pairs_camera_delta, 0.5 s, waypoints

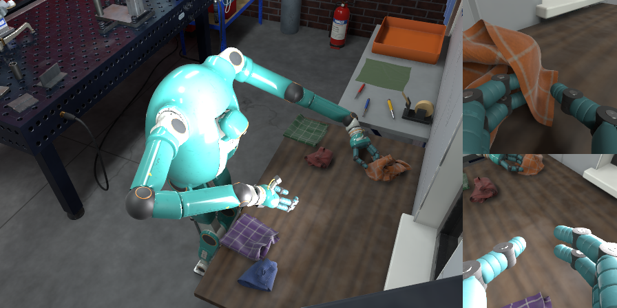R 199 148 1383, 73 10 67, 50 58 -64, 30, tips 0 -24 146, 12 23 147, -12 23 147. L 600 45 1730, 24 87 -43, -97 20 -14, 23, tips 0 20 145, 12 -20 146, -12 -20 146. Base. Camera 2078, -4 -71 -70

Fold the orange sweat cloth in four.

R: position x=+0 y=+0 z=+0 grip=+1 thumb thumb_x=+0 thumb_y=+1 thumb_z=+0 index index_x=+0 index_y=-1 index_z=+0 middle middle_x=+0 middle_y=-1 middle_z=+0 | L: position x=-2 y=+0 z=+0 rotation rx=+0.1 ry=+0.0 rz=+0.0 grip=-15 thumb thumb_x=+0 thumb_y=-6 thumb_z=-1 index index_x=+0 index_y=+5 index_z=-1 middle middle_x=+0 middle_y=+6 middle_z=-1 | base forward=+0 left=+0 turn_left=+0.0
